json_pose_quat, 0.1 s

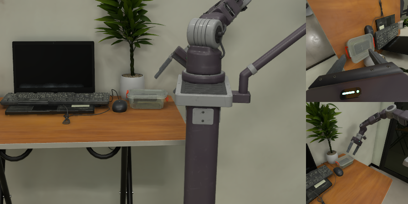R 592 135 96, -4 62 -79, -6 78 62, 85. Camera -1373 26 558, 96 8 -27, 9 -100 1
{"arm": {"position": [0.592, 0.135, 0.096], "rotation": [0.012, 0.034, -0.944, -0.327], "gripper": 0.085}}

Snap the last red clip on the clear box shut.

{"arm": {"position": [0.592, 0.139, 0.087], "rotation": [0.011, 0.034, -0.944, -0.327]}}
